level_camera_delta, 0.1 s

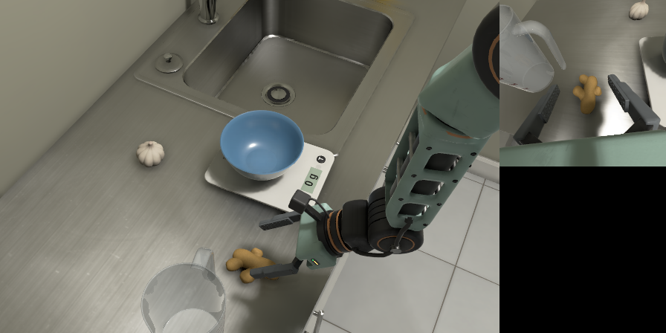R 25 793 441, -78 60 14, 17 0 98, 80. Camera 875, 0 79 61, 100 0 0

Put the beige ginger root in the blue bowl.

R500500500
